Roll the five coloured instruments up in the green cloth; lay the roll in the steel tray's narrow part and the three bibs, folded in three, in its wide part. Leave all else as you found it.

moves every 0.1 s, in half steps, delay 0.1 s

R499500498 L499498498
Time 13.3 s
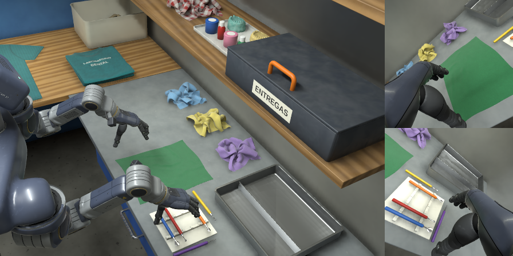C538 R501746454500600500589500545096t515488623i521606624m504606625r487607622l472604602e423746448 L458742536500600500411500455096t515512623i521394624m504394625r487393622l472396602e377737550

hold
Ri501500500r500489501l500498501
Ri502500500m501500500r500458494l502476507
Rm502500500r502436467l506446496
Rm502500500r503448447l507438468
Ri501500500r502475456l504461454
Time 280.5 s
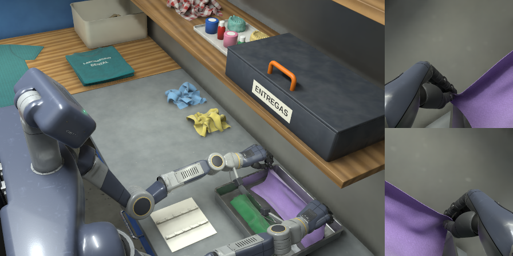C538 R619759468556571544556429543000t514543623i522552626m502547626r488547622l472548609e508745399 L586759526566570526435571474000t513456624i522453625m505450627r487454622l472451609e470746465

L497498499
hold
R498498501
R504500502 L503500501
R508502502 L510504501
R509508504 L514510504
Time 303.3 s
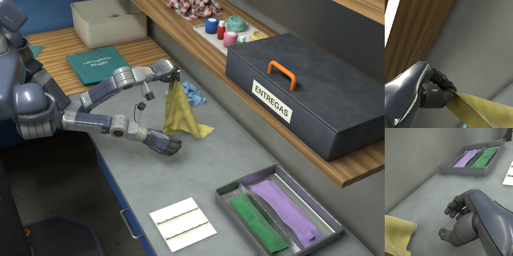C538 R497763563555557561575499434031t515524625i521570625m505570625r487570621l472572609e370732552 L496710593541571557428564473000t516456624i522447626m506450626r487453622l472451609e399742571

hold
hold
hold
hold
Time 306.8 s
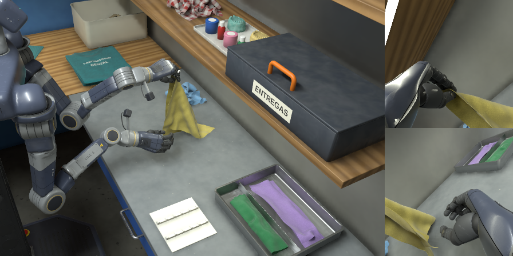C538 R488759568550537579585500447021t515529624i521565625m504565625r487566621l472568609e392765485 L496711593541571557428564473000t516456624i522447626m506450626r487453622l472451609e399742571

R467506547
R482510548
R499516545
R510516536
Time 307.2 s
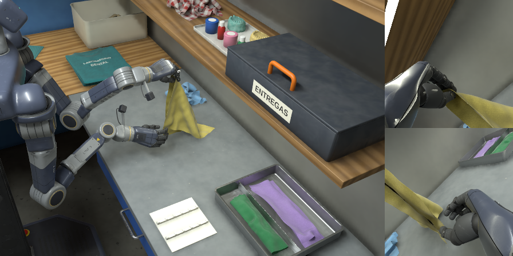C538 R483761578549536579585500447022t515529624i521566625m504565625r487566621l472568609e391766490 L496711593541571557428564473000t516456624i522447626m506450626r487453622l472451609e399742571

R516512528
R515506517
R510502508
R503502505
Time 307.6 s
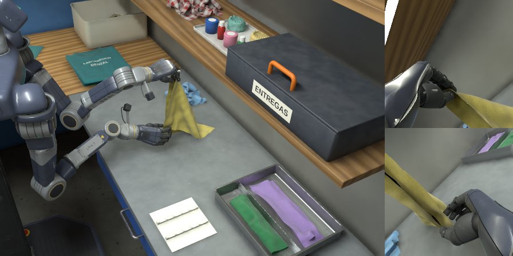C538 R487764584549536579585500447022t515529624i521566625m504565625r487566621l472568609e389765500 L496711593541571557428564473000t516456624i522447626m506450626r487453622l472451609e399742571

R500500500
hold
hold
R499496498t500504500i500496500m500496500r500496500l500495500
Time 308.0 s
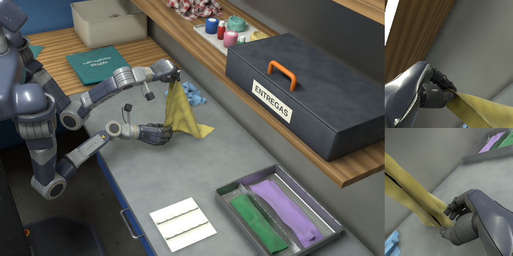C538 R487764584549536579585500447022t515529624i521566625m504565625r487566621l472568609e389765501 L496711593541571557428564473000t516456624i522447626m506450626r487453622l472451609e399742571

R498496497t500505500m500495500
Rt500505500i500495500m500495500r500496500l500494500
Rt500504500i500495500m500495500r500496500l500494500
Rt500504500i500495500m500495500r500496500l500494500
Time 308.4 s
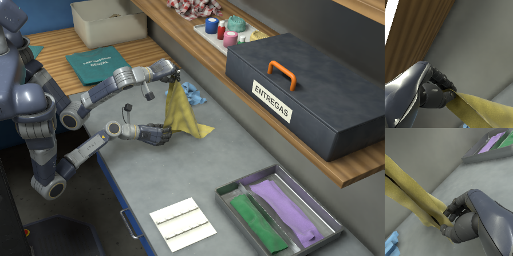C538 R487764583549536579585500447012t515533624i521561625m504560625r487561621l472562609e389765500 L496711593541571557428564473000t516456624i522447626m506450626r487453622l472451609e399743571

R497498499t500504500i500495500m500495500r500495500l500494500
Rt500504500i500495500m500495500r500495500l501494500
Rt500504500i500495500m500495500r500495500l501494500
Rt500504500i500495500m500495500r500495500l500494500
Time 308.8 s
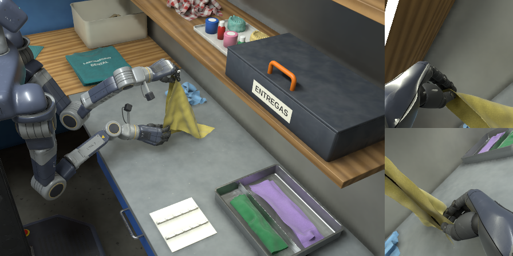C538 R487764583549536579585500447001t515538624i521554626m504553626r487555621l472554610e389765500 L496711593541571557428564473000t516456624i522447626m506450626r487453622l472451609e399742571

Rt500504500i500494500m500494500r500495500l500495500
Rt500505500i500494499m500494500r500495500
Rt500506499i500494498r500495500
Rt500506499i500496499m500498499
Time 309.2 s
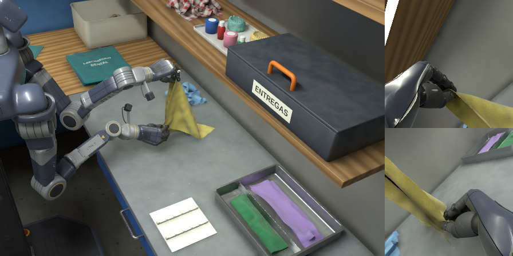C538 R487764583549536579585500447000t515539626i521551626m504549627r487549622l472549610e389765500 L496711593541571557428564473000t516456624i522447626m506450626r487453622l472451609e399742571

Rt501516494i499490496m501495497
Rt502527488i498484493m501492495
Rt504534483i497479491m501490494
hold
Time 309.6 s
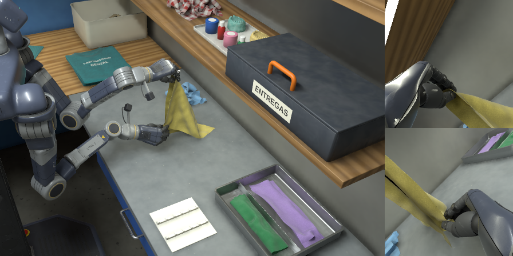C538 R487764583549536579585500447000t515542625i522551626m503547625r487547622l472549610e389765500 L496711593541571557428564473000t516456624i522447626m506450626r487453622l472451609e399742571

hold
hold
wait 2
R501492497495498496500 L493496504499500498500
R501486495489494493500 L490492511498502497500
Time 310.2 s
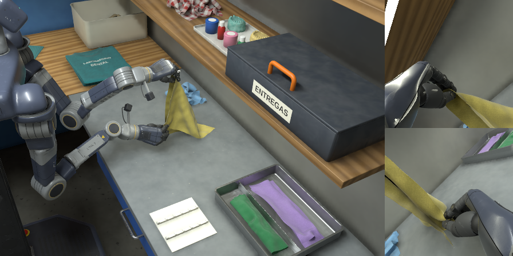C538 R487763583549536579585499448000t515543624i523550626m503546624r487547622l472549610e389765500 L496710593542571557428564473000t516456624i522447626m506450626r487453622l472451609e398743571

R501480490485492490500 L487488517496504498500
R503476489481492488500 L483484519496506498500
R505472488480492486500 L483484519496506498500
R505472488481492488500 L483486519495504496500
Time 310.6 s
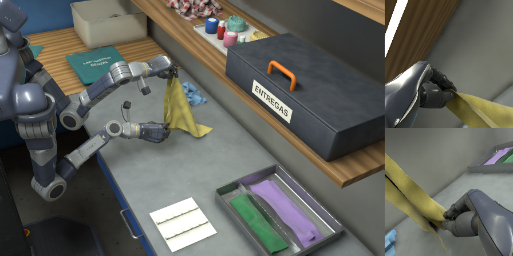C538 R488759581548542577587486453000t515543624i523550626m503546625r487547622l472549610e389765499 L494708597545571554429565474000t516456624i522447626m506450626r487453622l472451609e398744572

R505470488481490488500 L483486522495504496500
R505468488480490486500 L483486522496506498500
R503468489480490486500 L483486519495506496500
R503468489480492486500 L482486520495504496500
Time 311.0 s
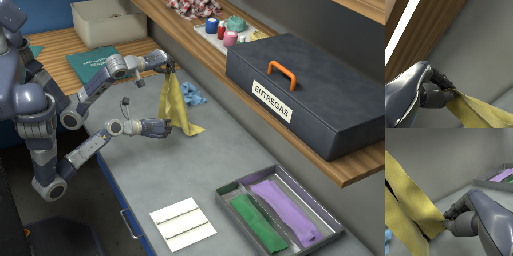C538 R489753578547549574588471463000t515543624i523550626m503546625r487547622l472549610e390765499 L491705601549572549429566474000t516456624i522447626m506450626r487453622l472451609e397745574

R504466491480492486500 L482486520496504498500
R506466490481490488500 L482488520496506498500
R506464490481490488500 L481490518495506496500
R504464491480492486500 L481488518495504496500
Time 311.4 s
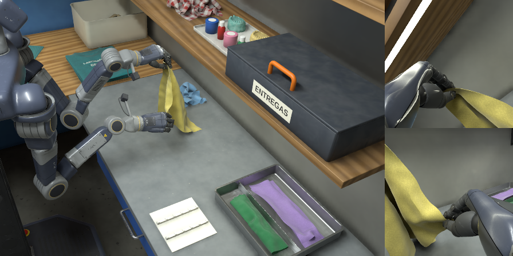C538 R491745576547556569587457476000t514544624i523550626m502547625r487547622l472549610e391765502 L487702606553572544430567475000t516456624i522447626m506450626r487453622l472451609e396746576

R504462491480492486500 L482488520495504496500
R504460491480490486500 L483490519495506496500
R502460492480490486500 L482490517496506498500
R502460492480490486500t505529485 L481490518496506498500
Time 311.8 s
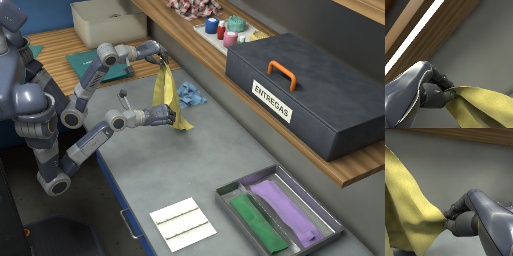C538 R492737573548561563583445490000t514544624i523550626m502547625r487547622l472549610e393765506 L483700610556573540431568475000t516456624i522447626m506450626r487453622l472451609e396747578

R505458492480490486500 L481492518495506496500
R505456492480492486500 L482492517495504496500
R503456494480492486500 L481492516496504498500
R503454494480492486500 L481492516496506498500
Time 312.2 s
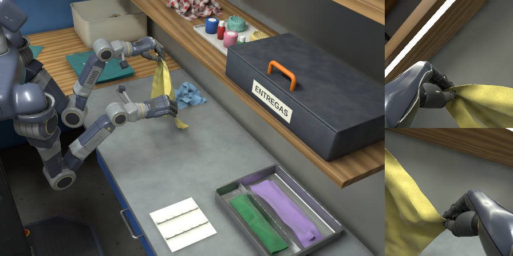C538 R494729572550565557578437503000t514545624i523550626m502547625r487547622l472549610e395764511 L480699613559572535431568476000t516456624i522447626m506450626r487453622l472451609e396747580

R503452494478490487500 L480494517495506496500
R502450496478490487500e529480548 L480494514495504496500
R502446499481492488500 L480496514495504496500
R500444500481492488500 L480496514495506496500
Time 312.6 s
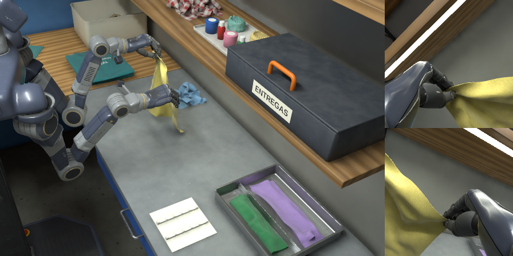C538 R495718571553568551571432519000t513545623i523550626m502547625r487547622l472549610e401760520 L477698617563572531432569476000t516456624i522447626m506450626r487453622l472451609e395748582

R501438502480490486500 L480496514496506498500e498502504
R501436502480490486500 L481498511496506498500e498502501
R503442501484492489500 L482498508496504498500e496504505
R500450500486494492500 L483498507496502498500
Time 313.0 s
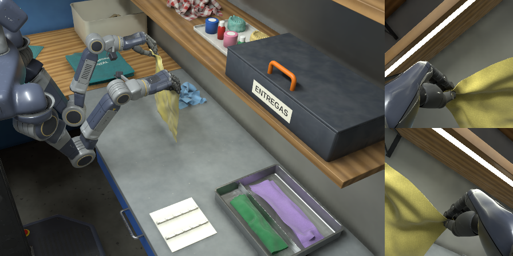C538 R496703571556570544561429535000t513546623i523550626m502548625r487547622l472549610e413752532 L472697620566571525433570477000t516456624i522447626m506450626r487453622l472451609e394749584

R500460500489496493500 L489496504498502497500
R500472500492496495500 L492498502499502498500
R499486498m503490495
hold
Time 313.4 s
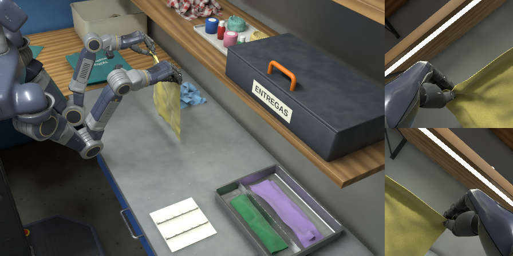C538 R496697571557571541558430541000t513546623i523550626m502548626r487547622l472549610e418747536 L471697620567571523433571477000t516456624i522448626m506450626r487453622l472451609e393749585

L497498499
R497498499
hold
hold
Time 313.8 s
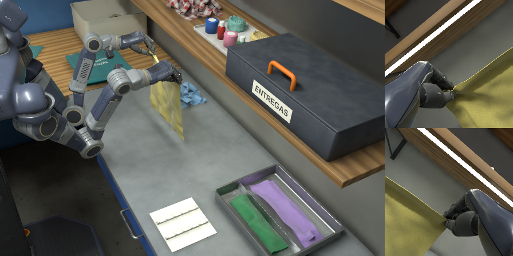C538 R496697571557571541558430541000t513546623i523550626m502548626r487547622l472549610e418747536 L471697620567571523433571476000t516456624i522448626m506450626r487453622l472451609e393749585

hold
hold
hold
hold
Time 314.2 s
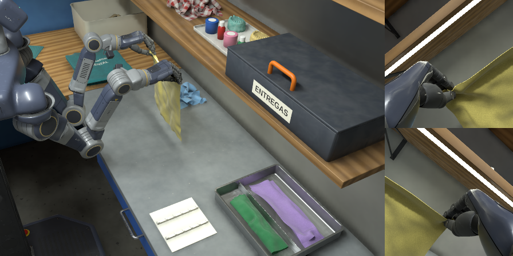C538 R496697571557571541558430541000t513546623i523550626m502548626r487547622l472549610e417747536 L471697621567571523433571476000t516456624i522448626m506450626r487453622l472451609e393749585

hold
hold
hold
hold
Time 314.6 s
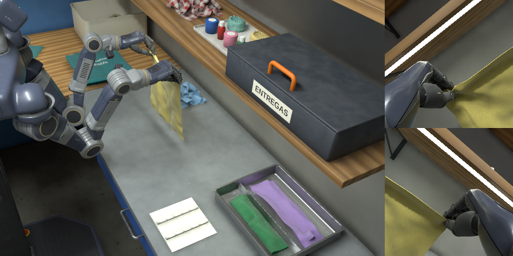C538 R496697571557571541558430541000t513546623i523550626m502548626r487547622l472549610e417747536 L471697620567571523433571476000t516456624i522448626m506450626r487453622l472451609e393749585

hold
hold
hold
hold
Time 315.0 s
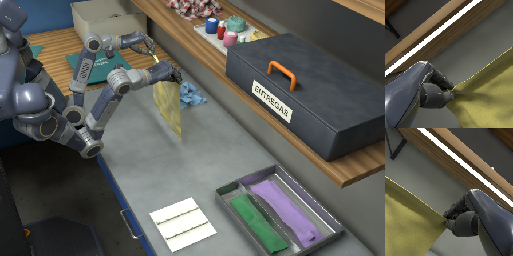C538 R496697571557571541558430541000t513546623i523550626m502548626r487547622l472549610e417747536 L471697620567571523433571476000t516456624i522448626m506450626r487453622l472451609e393749585

hold
hold
hold
hold
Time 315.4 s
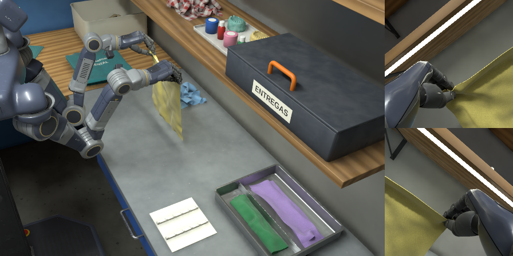C538 R496697571557571541558430541000t513546623i523550626m502548626r487547622l472549610e417747536 L471697620567571523433571476000t516456624i522448626m506450626r487453622l472451609e393749585

hold
hold
hold
hold
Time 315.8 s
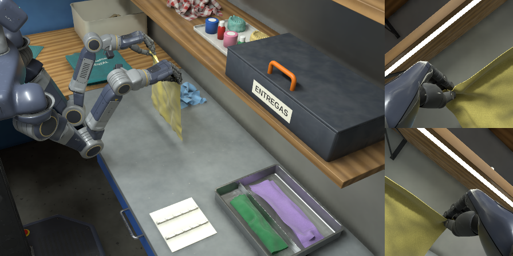C538 R496697571557571541558430541000t513546623i523550626m502548626r487547622l472549610e417747536 L471697620567571523433571476000t516456624i522448626m506450626r487453622l472451609e393749585

hold
hold
hold
hold
B500498500
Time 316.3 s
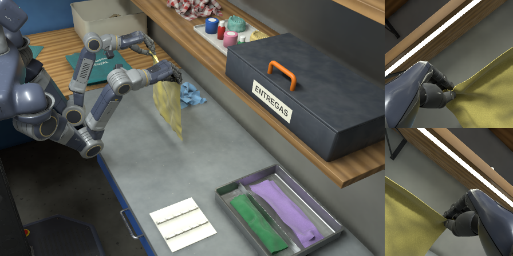C538 R496697571557571541558430541000t513546623i523550626m502548626r487547622l472549610e417747536 L471697620567571523433571476000t516456624i522448626m506450626r487453622l472451609e393749585

B500494500
B501487500
B502478500
B502471500
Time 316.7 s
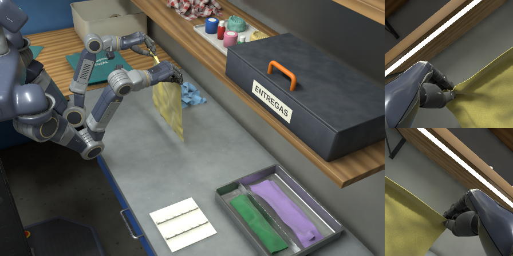C538 R498697568558571541558429541000t513546623i523550626m502548626r487547622l472549610e420747531 L473697617567571523433571476000t516456624i522448626m506450626r487453622l472451609e396749580

B502464500
B502458500
B503453500
B503448500
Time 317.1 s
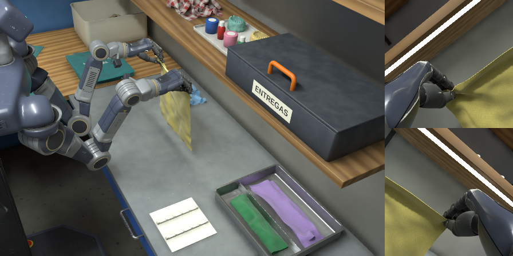C538 R508697551557571541558430541000t513546623i523550626m502548626r487547622l472549610e430747516 L483697600567571523433571476000t516456624i522448626m506450626r487453622l472451609e406749564

B504443500
B504439500
B504436500
B504433500
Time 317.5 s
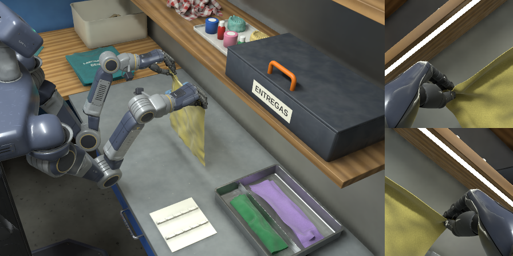C538 R522697528557571541558430541000t513546623i523550626m502548626r487547622l472549610e443747492 L497697577567571523433571476000t516456624i522448626m506450626r487453622l472451609e419749541

B504431500
B504431500
B504431500
B504432500
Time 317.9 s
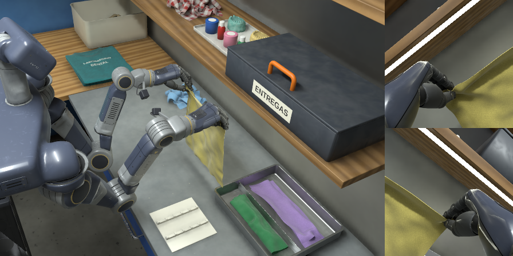C538 R537697500557571541558429541000t513546623i523550626m502548626r487547622l472549610e459747465 L512697550567571523433571476000t516456624i522448626m506450626r487453622l472451609e435749514

R497498499499500498500 B505433501
B505436500
B504439500
B503443500
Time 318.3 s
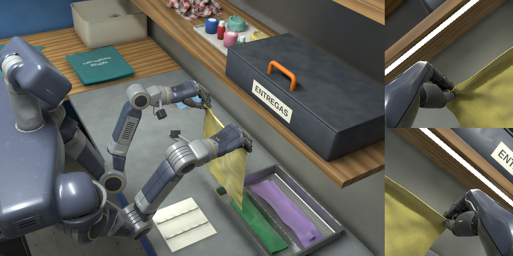C538 R551697478558571541558429541000t513546623i523550626m502548626r487547622l472549610e470747446 L526697527567571524433571477000t516456624i522448626m506450626r487453622l472451609e446749495

B503447500
B503453500
B502459500
B502465500
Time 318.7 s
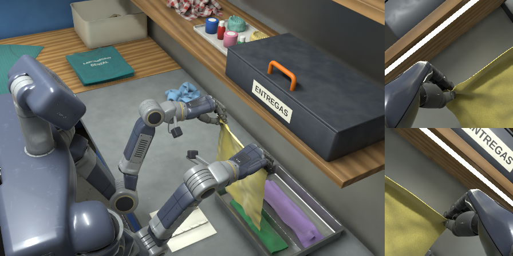C538 R562697458558571541558429541000t513546623i523550626m502548626r487547622l472549610e483747426 L537697507567571524433571477000t516456624i522448626m506450626r487453622l472451609e458749474

B502471500
B502479500
B501486500
B500493500
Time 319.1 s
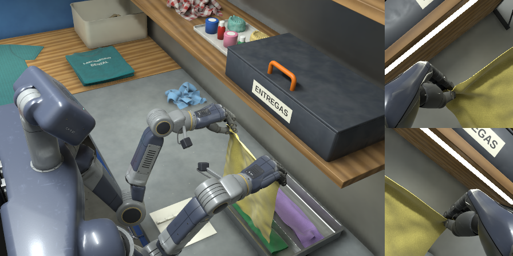C538 R568697448558571541558429541000t513546623i523550626m502548626r487547622l472549610e489747414 L543697497567571524433571477000t516456624i522448626m506450626r487453622l472451609e465749463

hold
hold
hold
hold
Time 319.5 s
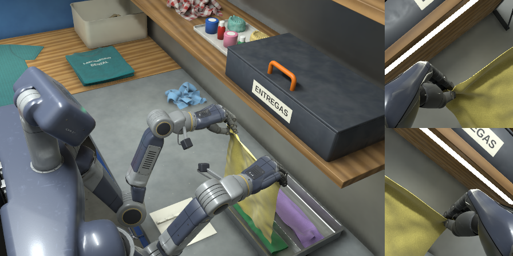C538 R568697448558571541557429541000t513546623i523550626m502548626r487547622l472549610e490747413 L543697497567571523433571476000t516456624i522448626m506450626r487453622l472451609e466749461

hold
hold
hold
hold
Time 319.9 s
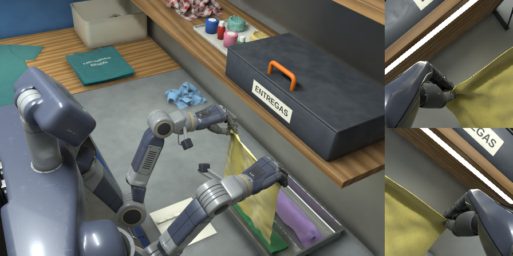C538 R569697448558571541558429541000t513546623i523550626m502548626r487547622l472549610e490747413 L543697497567571523433571476000t516456624i522448626m506450626r487453622l472451609e466749461

hold
hold
hold
hold
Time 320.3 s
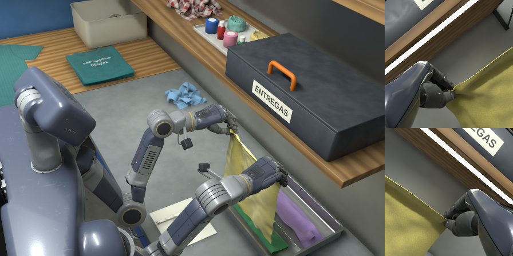C538 R568697448558571541558429541000t513546623i523550626m502548626r487547622l472549610e490747413 L543697497567571523433571476000t516456624i522448626m506450626r487453622l472451609e466749461

R513498502 L513498502
R532496507500498500500 L526496505500498500500
R548496511 L540496509
R557496513500496500500 L551496512500498500500
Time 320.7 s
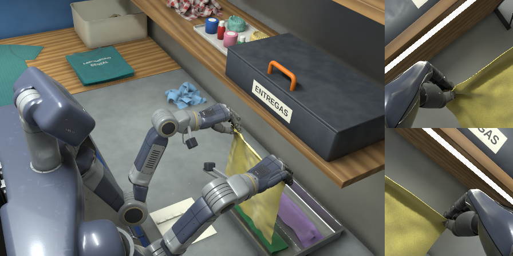C538 R575697450557571541557430542000t513546623i523550626m502548626r487547622l472549610e494745414 L549697498566571524433570476000t516456624i522447626m506450626r487453622l472451609e468747461

R560496515 L556496516
R560496518502498499500 L554496517501496497500
R559496521502498499500 L553496520
R557496522 L554496521
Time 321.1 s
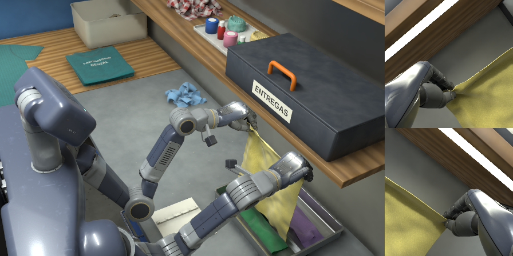C538 R589696454556571543557430543000t513546623i523550626m502548626r487547622l472549610e501740415 L562696502566571525434571474000t516456624i522447626m506450626r487453622l472451609e473743463

R556498525 L554498524
R556500527e524470509 L553500527
R554500528e524470509 L552502529500500500500
R553502531e526472505 L552504532
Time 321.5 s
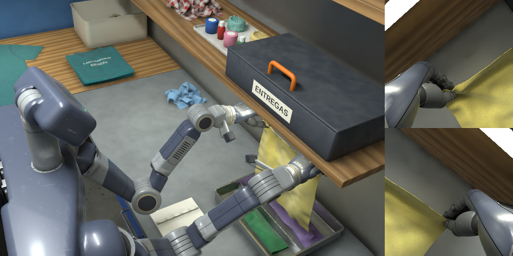C538 R602696460556571543557430543000t513546623i523550626m502548626r487547622l472549610e507733416 L575697508566571525434571474000t516456624i522447626m506450626r487453622l472451609e478737466

R553508531e527472503 L553508531
R552510529e524470502 L552510532
R550516529 L551516530
R547520528 L547520528
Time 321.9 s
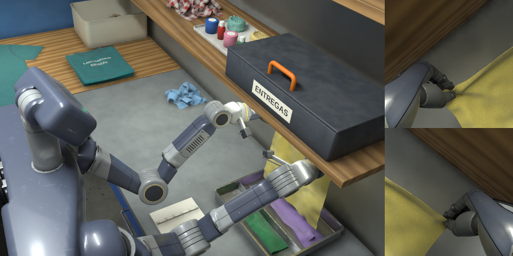C538 R613699466556571543557430543000t513546623i523550626m502548626r487547622l472549610e511729417 L586699515566571525434570474000t516456624i522447626m506450626r487453622l472451609e481732469

R537524523 L535524524
R524524514 L524524516
R512518509 L512520509
R505510504 L504510502
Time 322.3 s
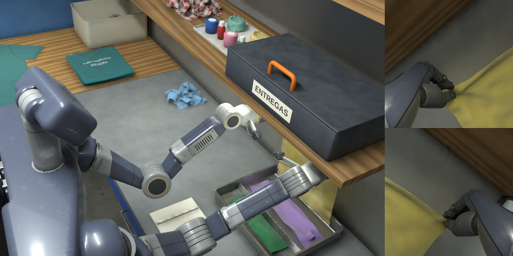C538 R621704471556571543557430543000t513546623i523550626m502548626r487547622l472549610e515725416 L594704519566571525434571474000t516456624i522447626m506450626r487453622l472451609e483729472

R500504500 L500504500
hold
hold
hold
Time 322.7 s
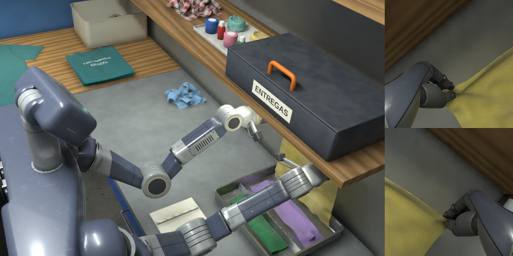C538 R622705471556571543556429543000t513546623i523550626m502548626r487547622l472549610e515725416 L595705520566571525434571474000t516456624i522447626m506450626r487453622l472451609e483729473

hold
hold
hold
hold
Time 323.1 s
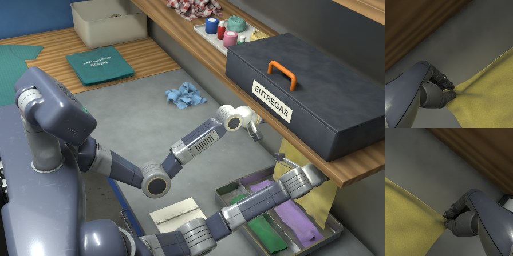C538 R622706471556571543556429543000t513546623i523550626m502548626r487547622l472549610e515725416 L595705520566571525434571474000t516456624i522447626m506450626r487453622l472451609e483729473

hold
hold
hold
hold
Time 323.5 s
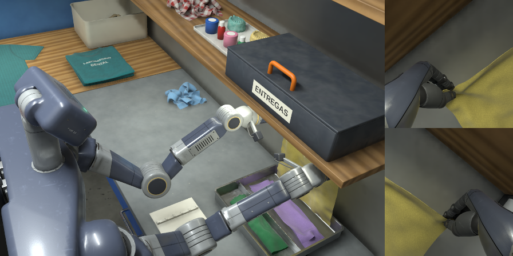C538 R622706471556571543556429543000t513546623i523550626m502548626r487547622l472549610e515725416 L595705520566571525434571474000t516456624i522447626m506450626r487453622l472451609e483729473

hold
hold
hold
hold
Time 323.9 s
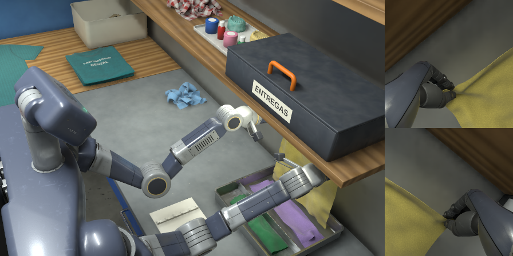C538 R622706471556571543556429543000t513546623i523550626m502548626r487547622l472549610e515725416 L595705520566571525434571474000t516456624i522447626m506450626r487453622l472451609e483729473

hold
hold
hold
hold
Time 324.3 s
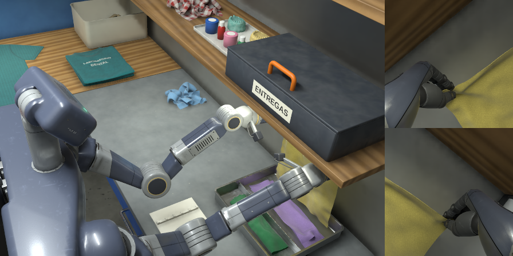C538 R622706471556571543556429543000t513546623i523550626m502548626r487547622l472549610e515725416 L595705520566571525434571474000t516456624i522447626m506450626r487453622l472451609e483729473

hold
hold
hold
hold
